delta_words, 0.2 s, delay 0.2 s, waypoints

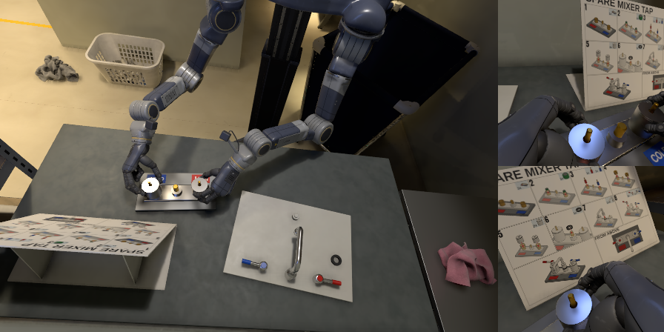R -227 757 360, 49 69 -53, -72 -2 -69, 47, tips 16 14 124, 24 76 125, 6 75 125, -10 43 56, -22 41 51. L -68 756 364, -71 70 7, 11 1 99, 46, tips 16 -13 125, 24 -74 126, 6 -74 125, -10 -43 56, -22 -42 51. Base. Camera 828, 10 85 51, 99 -12 0

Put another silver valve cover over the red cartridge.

R up 15 tipaway 1 open 12t500494500i499508500m500509500r501499500l500499501 L left 1 up 16 tipaway 0 open 13t500507500i500490500m500491500r500501501l501502501 B500500500
